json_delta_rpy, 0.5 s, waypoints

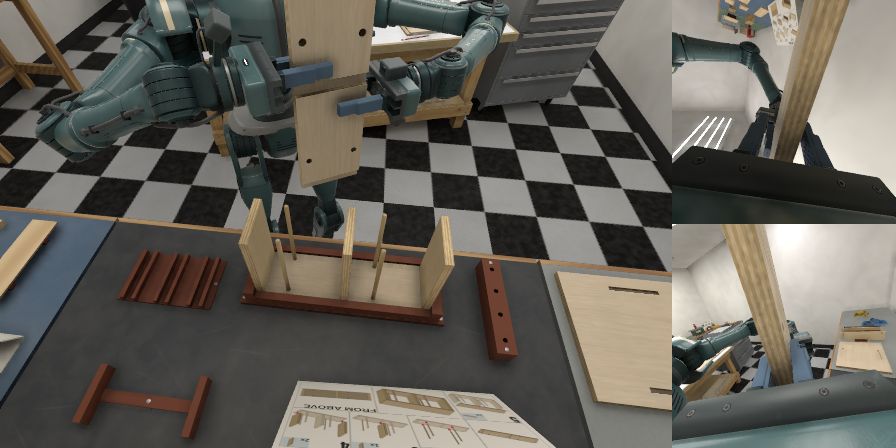R 459 -19 544, 0 100 0, 100 0 0, 18. L 458 11 481, 0 -100 1, 100 0 0, 44. Base. Camera 918 -180 803, -56 23 -80, 37 93 1

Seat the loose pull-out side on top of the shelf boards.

{"right": {"position": {"x": -0.4, "y": 0.3, "z": 0.9}, "rotation": {"roll": 0.3, "pitch": 0.0, "yaw": 0.0}, "grip": 0.00}, "left": {"position": {"x": -0.4, "y": 0.8, "z": -0.1}, "grip": 0.00}, "base": {"forward": 0.0, "left": 0.1, "turn_left": 0.0}}
